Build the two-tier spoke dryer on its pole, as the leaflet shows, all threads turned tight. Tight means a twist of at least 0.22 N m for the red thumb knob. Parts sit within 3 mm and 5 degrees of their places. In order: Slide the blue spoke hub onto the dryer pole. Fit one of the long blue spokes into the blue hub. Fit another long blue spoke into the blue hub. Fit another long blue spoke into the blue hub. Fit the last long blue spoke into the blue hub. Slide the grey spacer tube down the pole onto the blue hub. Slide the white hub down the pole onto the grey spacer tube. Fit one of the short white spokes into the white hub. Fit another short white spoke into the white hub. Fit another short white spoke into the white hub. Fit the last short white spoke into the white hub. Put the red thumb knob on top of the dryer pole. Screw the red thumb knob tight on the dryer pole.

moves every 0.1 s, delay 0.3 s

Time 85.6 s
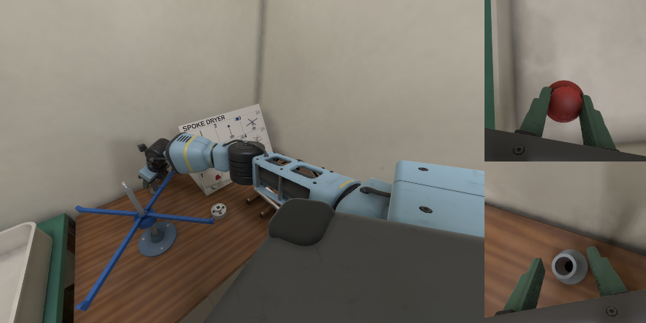C538 R405624373449584519536500593053e503566332 L351594217483591538591501540034e398545130 E450538

R500500500500500500460
R500500500500500500460
hold
hold
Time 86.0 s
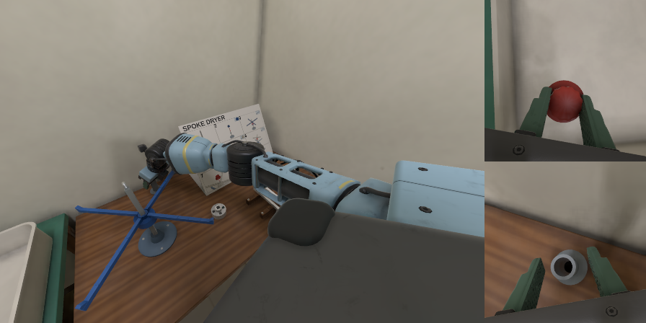C538 R405624372449584519536500593051e503566332 L351594217483591538591501540034e398545130 E450538

hold
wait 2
R500492499
R501482498
R506471494
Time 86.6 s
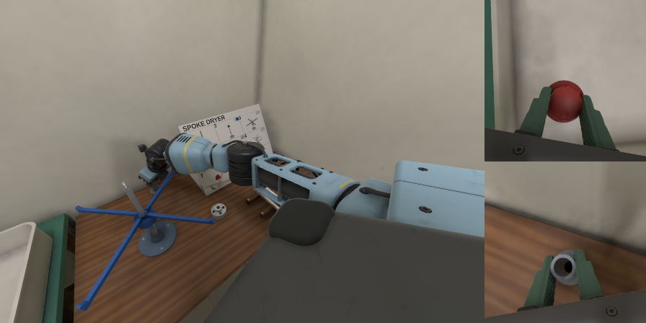C538 R405624372449584519536500593023e503566332 L351594217483591538591500540034e398545130 E450538

R510463490500501500500
R515455485e524475519
R518451480499502500500
R520449478499502500500
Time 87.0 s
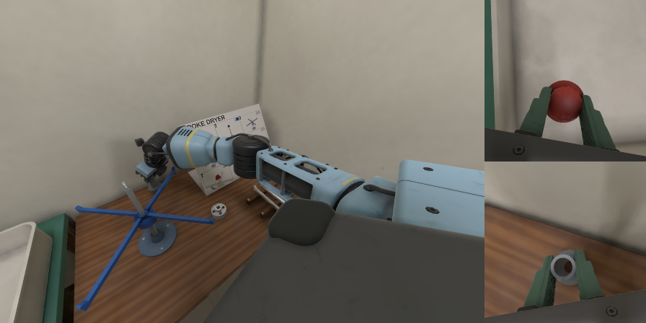C538 R407615371449584520536500593023e506563335 L351594217483591538592500540034e398545130 E450538

R520450477
R521451475500501499500
R523454472
R526457468
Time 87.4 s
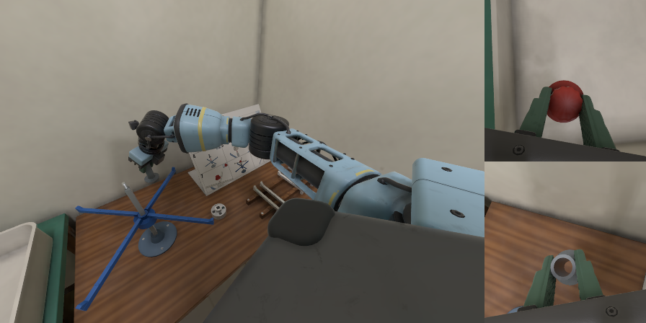C538 R415591361449583521538501592023e520550344 L350594217483591538592500540034e398545130 E450538

R528461465500500499500
R529464463e515479503
R528465462500499499500e514479502
R525468460e508481500
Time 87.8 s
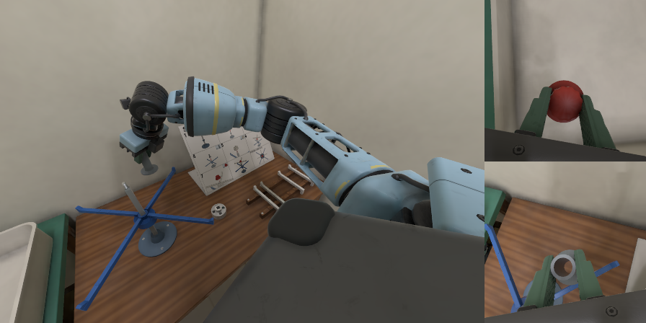C538 R425574349449584521539500592023e526544347 L351594217483591538592500540034e398545130 E450538

R520472460e502484498
R512479464499500500500e497486497
R506487471
R502493483499500500500
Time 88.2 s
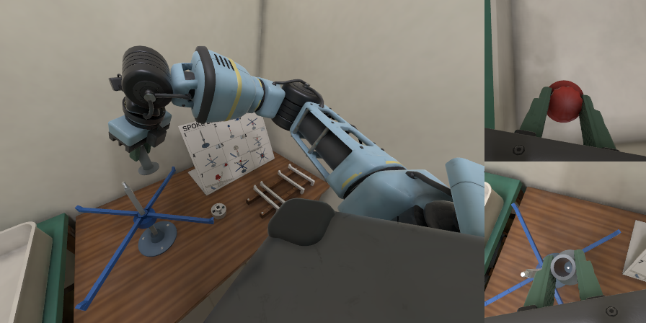C538 R437558330450584522539499592023e532534347 L350594217483591538591501540034e398545130 E450538

hold
hold
hold
R486501496
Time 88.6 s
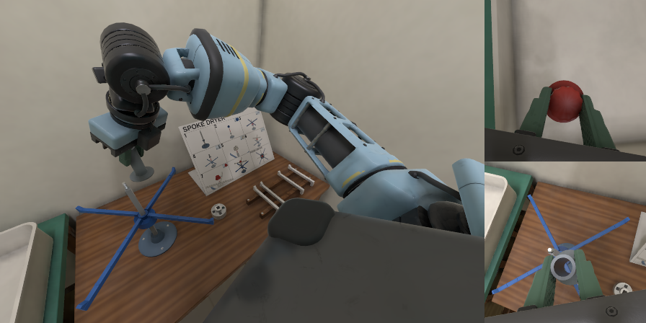C538 R439555322450584521539500592023e530531346 L350594217483591538591500540034e398545130 E450538

R474503492
R473504491
R480504493500500501500
R491506497
R498509499
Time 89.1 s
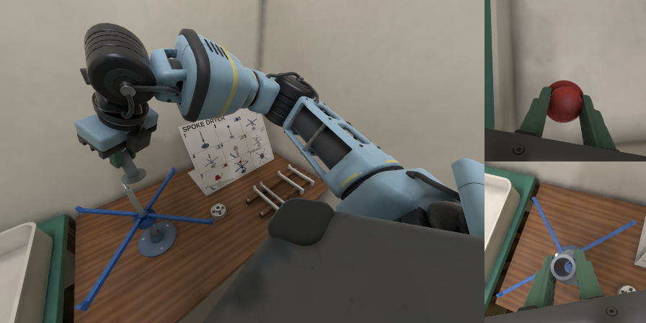C538 R432555320450584520539501592023e522531344 L350594217483591538591501540034e398545130 E450538

R500511500
R500512500
R500512500
R500512500
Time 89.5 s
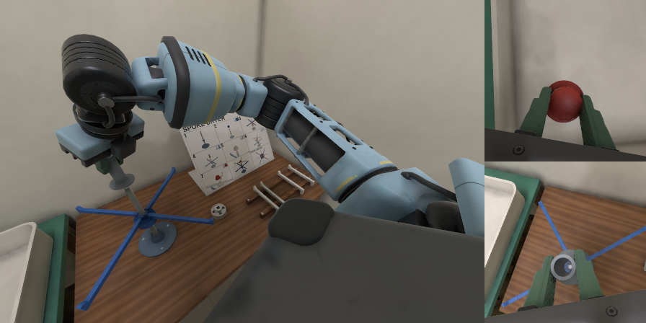C538 R428559319449584520539501592023e520533343 L350594217483591538591501540034e398545130 E450538

R500513500
R500515500
R500521500
R500527500e502510502
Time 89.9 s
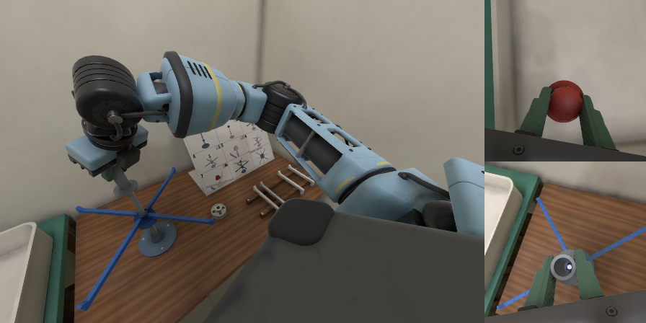C538 R428564319449584520539501592023e521536344 L350594217483591538591500540034e398545130 E450538

R500530500
R500530500
R500530500
R500529500
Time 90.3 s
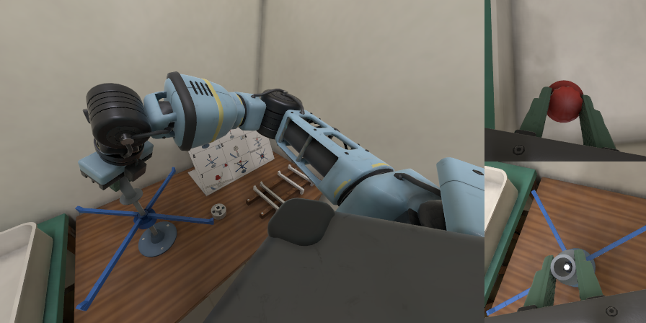C538 R428574319449584521539501592023e522540345 L351594217483591538591500540034e398545130 E450538

R500521500
R500511500
R500506500
R500504500
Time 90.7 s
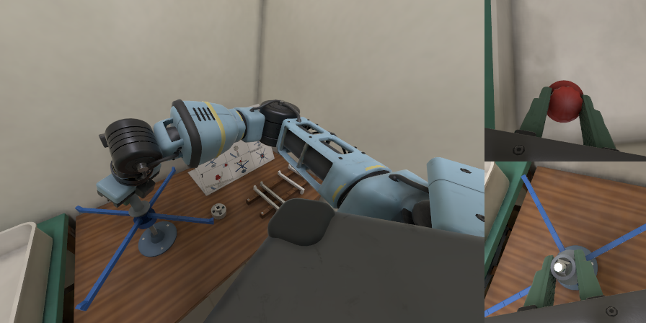C538 R428586319450584520539501592023e522546345 L351594217483591538591501540034e398545130 E450538

R500502500
hold
hold
R500500500500500500525
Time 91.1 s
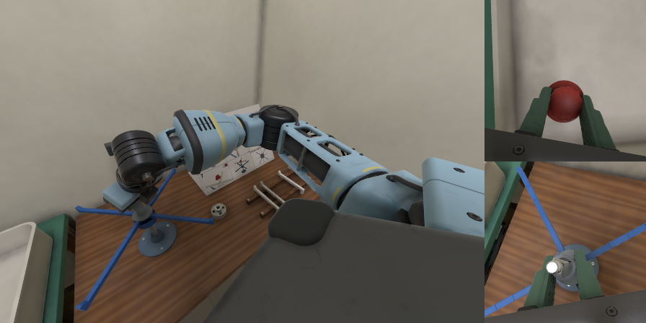C538 R428589319449584521539501592023e522548345 L351594217483591538591501540034e398545130 E450538

hold
hold
hold
R500500500
hold
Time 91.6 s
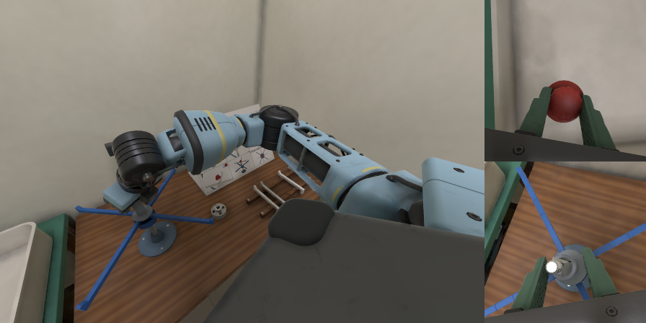C538 R428589319449584521539501592048e522548345 L351594217483591538591500540034e398545130 E450538

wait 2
R505492498
R512484497500500500503
R522480499500500499500
R532482503500499498504e525487507
R541487510500497497500e537491509
R547496516499496496505e547497509
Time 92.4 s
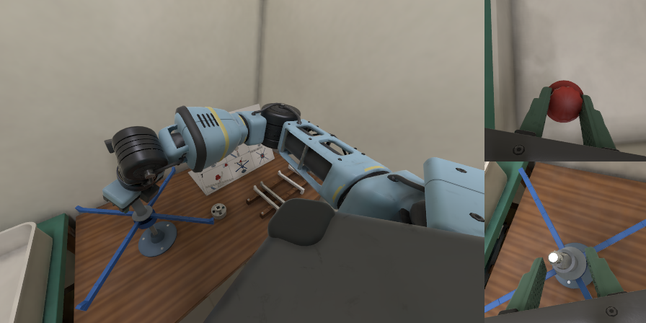C538 R430585318449584521539501592051e524546346 L351594217483591538592500540034e398545130 E450538

R548508521499497496500e552503507
R545519523499498496504e552509504
R541532525500500495500e545513500
R536539525500501495504e541514498
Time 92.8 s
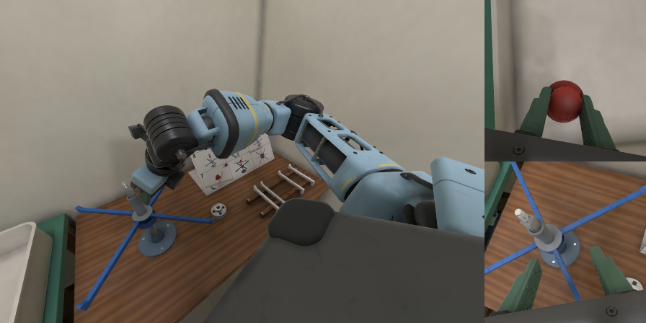C538 R447580322452586519535500594060e540543350 L351594217483591538592500540034e398545130 E450538

R533543525500502496500e539515496
R532545523500503496506e535514495
R527546518499506497500e526512495
R522547513497509498506e516513495
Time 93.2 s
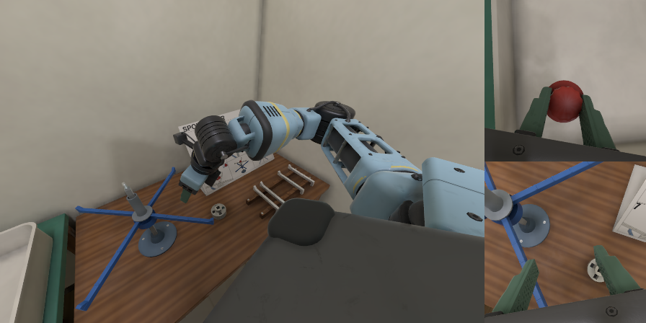C538 R465592333457589518535498594068e560548350 L350594217483591538591501540034e398545130 E450538

R514541507496511498500
R508532502497510499500
R503518499498506500500
hold
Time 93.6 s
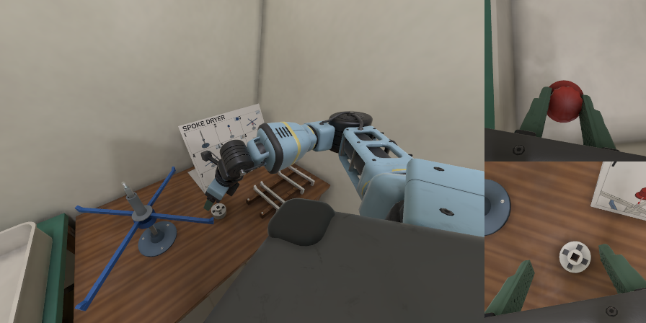C538 R477613341463591519542498591080e572553348 L351594217483591538591501540034e398545130 E450538

R500500500
hold
R500501500
R499509502
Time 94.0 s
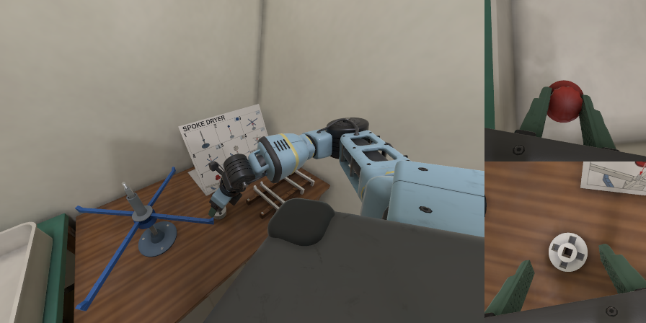C538 R480622341465592520551501586080e572557348 L351594217483591538591500540034e398545130 E450538

R497519504
R495523504
R495521503
R497515502
R499509501
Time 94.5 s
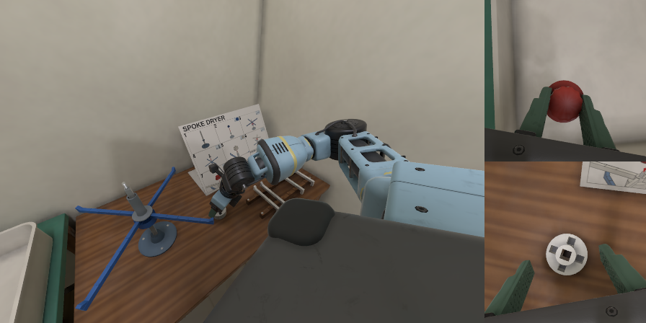C538 R479627342465592520551501586080e570559348 L351594217483591538591501540034e398545130 E450538

R499504501
R500501500
hold
R500500500500500500463
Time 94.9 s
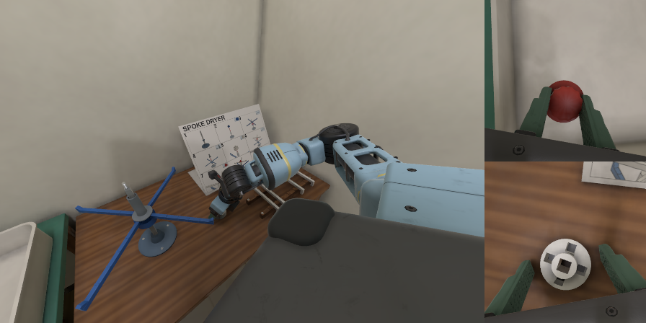C538 R478633343465592520551501586080e569561348 L351594217483591538591500540034e398545130 E450538

R500500500
hold
hold
hold
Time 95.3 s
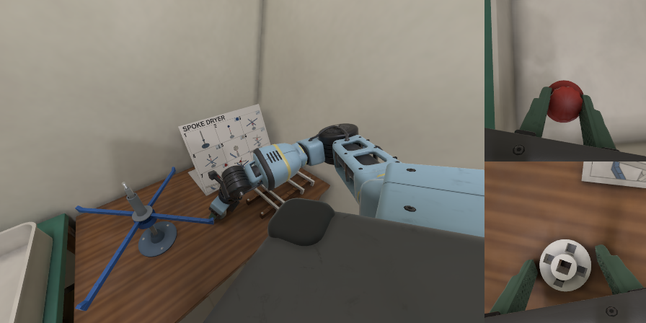C538 R477633343465592520551501586058e569561348 L351594217483591538591501540034e398545130 E450538

hold
R500492500501499500500
R499482501501498500500e501490501
R496470502502495499500
R493460503503491499500
